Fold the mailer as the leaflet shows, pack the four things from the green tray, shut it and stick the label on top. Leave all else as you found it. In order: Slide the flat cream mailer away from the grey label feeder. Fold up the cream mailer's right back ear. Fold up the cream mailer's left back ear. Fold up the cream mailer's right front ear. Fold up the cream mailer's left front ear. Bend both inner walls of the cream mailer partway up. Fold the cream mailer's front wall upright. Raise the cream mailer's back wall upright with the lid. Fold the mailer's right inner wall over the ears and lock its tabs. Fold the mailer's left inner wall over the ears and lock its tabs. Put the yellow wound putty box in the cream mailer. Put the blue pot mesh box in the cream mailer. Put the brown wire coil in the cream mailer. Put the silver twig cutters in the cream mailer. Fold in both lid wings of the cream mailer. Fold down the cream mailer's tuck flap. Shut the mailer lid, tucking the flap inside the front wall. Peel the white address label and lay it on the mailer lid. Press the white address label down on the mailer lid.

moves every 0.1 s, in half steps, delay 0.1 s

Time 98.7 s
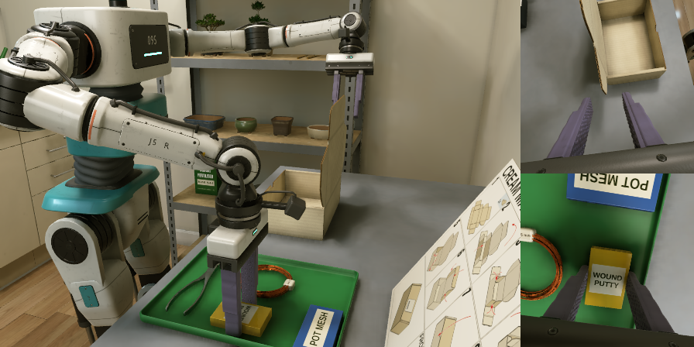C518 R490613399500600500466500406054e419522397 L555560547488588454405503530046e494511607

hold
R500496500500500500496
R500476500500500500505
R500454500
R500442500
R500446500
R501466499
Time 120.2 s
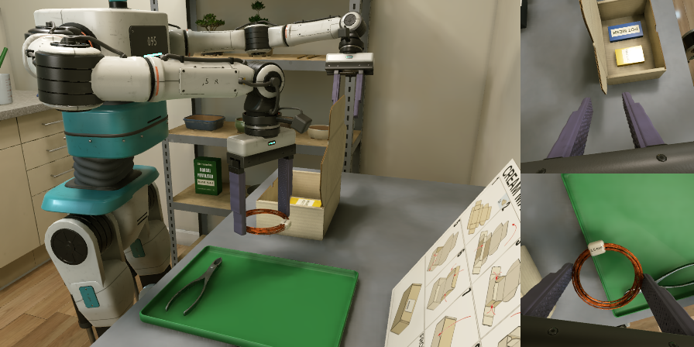C518 R499589443500600500427500431102e435517404 L555560547488588454405503530046e494510607

R532492607
R538496604
R542498603503500500500
R542500603
R545500603e562500583
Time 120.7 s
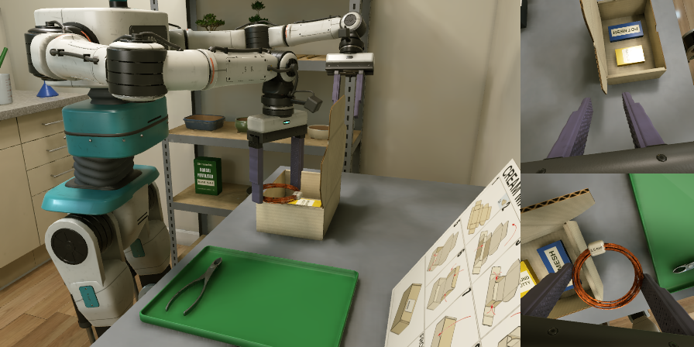C518 R507587472499600500427499432102e454516420 L555560547488588454405503530046e494510607

R545500603e555496588
R545502603e550498591
R540510596
R529536567
R517564535
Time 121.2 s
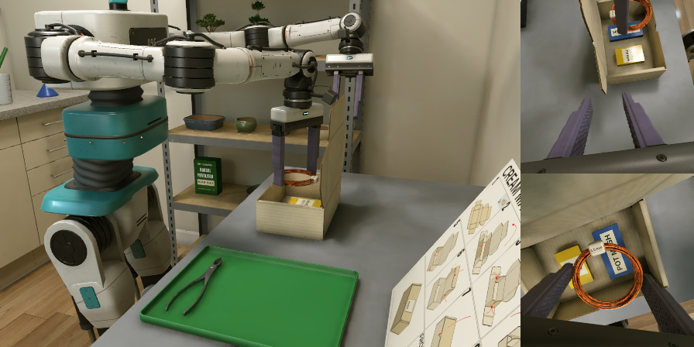C518 R519588500499600500427499432102e469517444 L555560547488588454405503530046e494511607

R506582511501502499500
R501576501
R500560500
R500542500499500499511e498514509
R500522497
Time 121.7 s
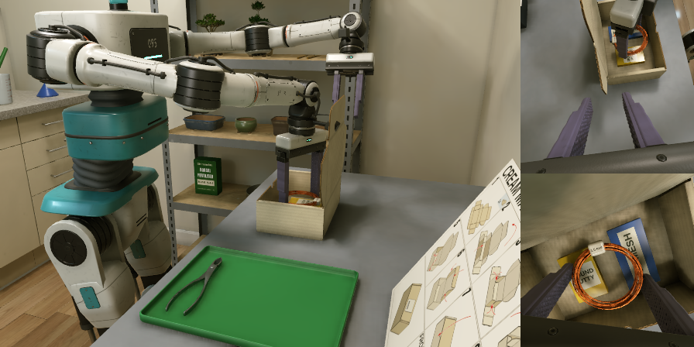C518 R521606505499600500426500433102e470527451 L555560546488588454405503530046e494511607

R500506500
hold
hold
hold
hold
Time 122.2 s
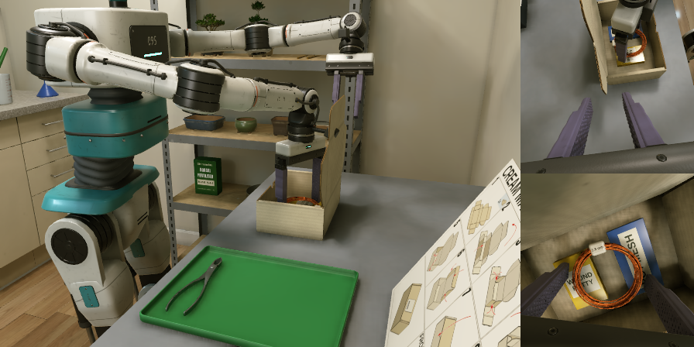C518 R521609504500600500426500433113e470527452 L555560547488588454405503530046e494510607

hold
R500454500
R499408499500498500493
R494396486500496500500
R486412468501494501500
R474448439501488501500e480466436
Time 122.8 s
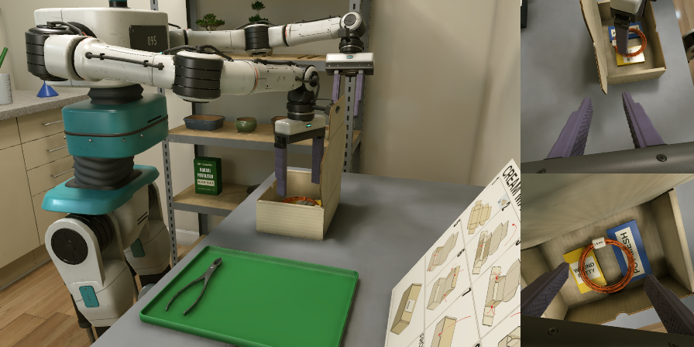C518 R521594503500600500427500432113e470520448 L555560547488588454405503530046e494510607

R463482413500482500493
R458500400499480501500
R457502399500478503493
R457502402500478503500
R457502402499476501493
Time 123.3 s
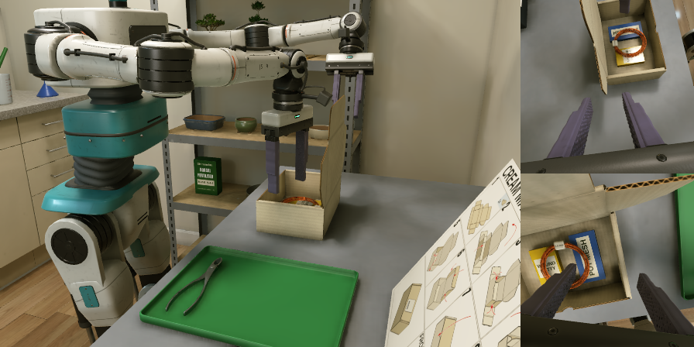C518 R511587481500600500439501421092e459516426 L555560546488588454405503530046e494510607

R454504402499468501500e431494430
R450506406499460501493e426494433
R449510413500452500500e429496444
R452512425500444500493
R454512437499440501500
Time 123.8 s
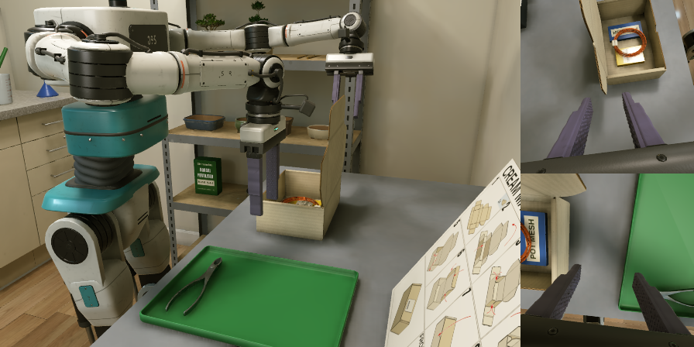C518 R498588455501600500469501405078e440516407 L555560547488588454405503530046e494510607

R458516448499438501493
R462516458499438501500
R464516465499440501493
R464516468499440501500
R466516472500438500493
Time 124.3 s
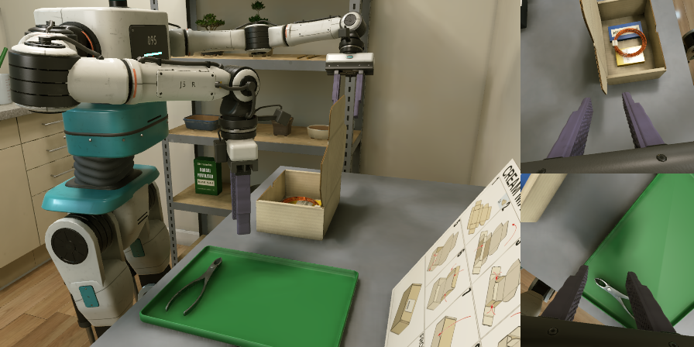C518 R488592442500600500520500402057e425516399 L555560547488588454405503530046e494510607

R468516473500438500500
R468516473500440500495
R466516475500440500500
R468516476500438500500e467492492
R468516476500438500500
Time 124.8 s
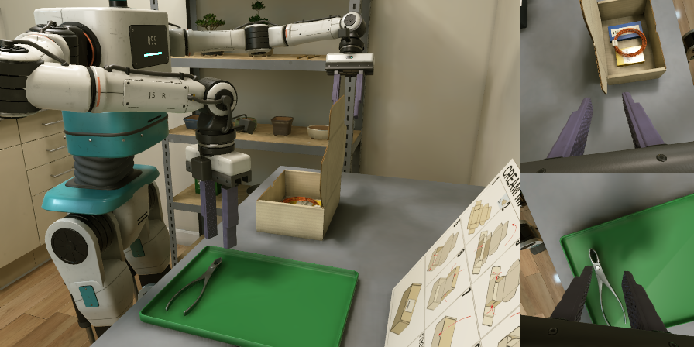C518 R478597434500600500574500433045e414517396 L555560547488588454405503530046e494510607

R470514476500444500500
R481510485500464500500
hold
R500500500
hold
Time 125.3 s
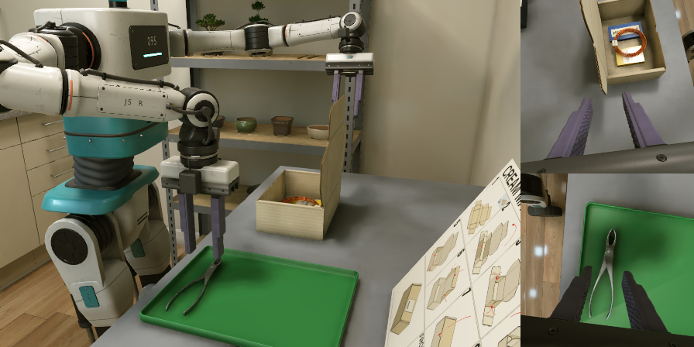C518 R472600429500600500594500467045e407516394 L555560546488588454405503530046e494510607

R500502500
R500522500
R499542501
R497546503
R499542501
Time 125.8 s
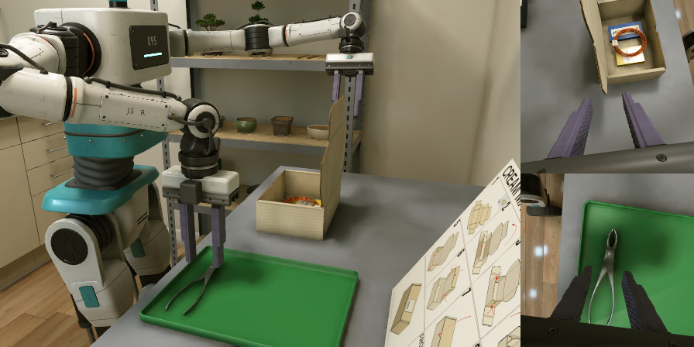C518 R472604429500600500594500467045e408517394 L555560547488588454405503530046e494510607

R500536500
R500532500
R500520500
R500506500
hold
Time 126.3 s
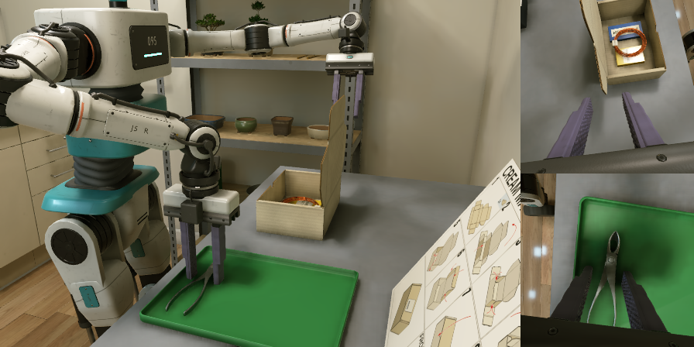C518 R471613430500600500594500467045e410520395 L555560547488588454405503530046e494510607

R500500500500500500460
R500500500500500500460
R500500500500500500460
R500500500500500500466
hold
hold
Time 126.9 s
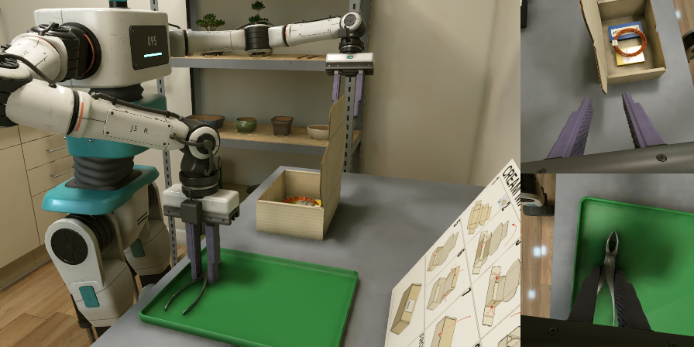C518 R471613430500600500594500467022e410520395 L555560547488588454405503530046e494510607

R500496500
R500476500
R503454500
R500442500
R499446499
R500466500
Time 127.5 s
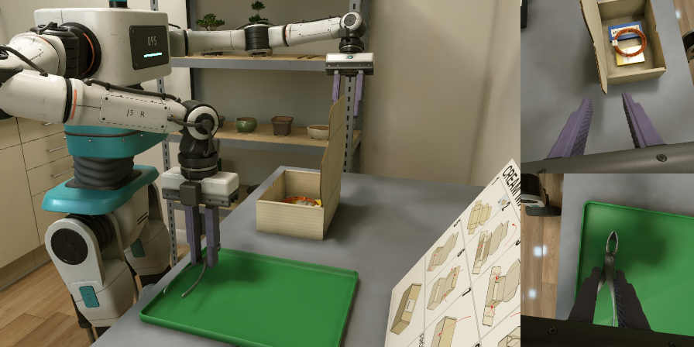C518 R472603429500600500594500467022e408518394 L555560547488588454405503530046e494510607

hold
hold
hold
R525470523
R553442545500498500500e564488512
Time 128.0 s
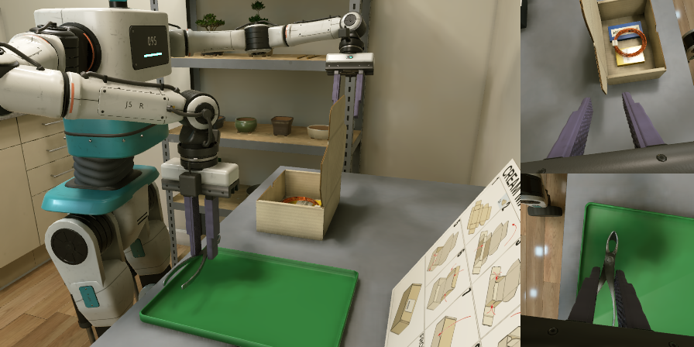C518 R472600430500600500594500466022e407517394 L555560546488588454405503530046e494510607

R574444559e590486522
R578462565500496500500e596490531
R574474573
R568480580
R561486590
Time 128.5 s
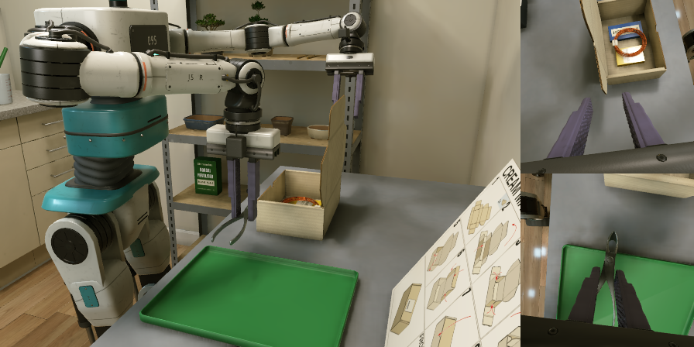C518 R491589448499600500595501469022e430515401 L555560546488588454405503530046e494510607

R554492595
R547496597500498500500e577498561
R543498598e571496567
R540498601e567500572
R538500601e560500573
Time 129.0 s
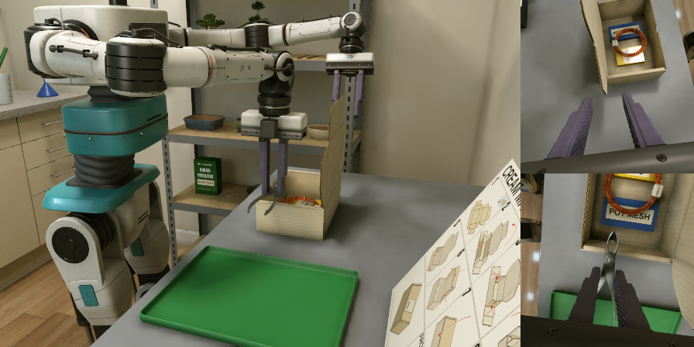C518 R504587471499600500595501470022e452514418 L555560546488588454405503530046e494509608

R539498600
R540498601
R539498603
R536504597
R528530576
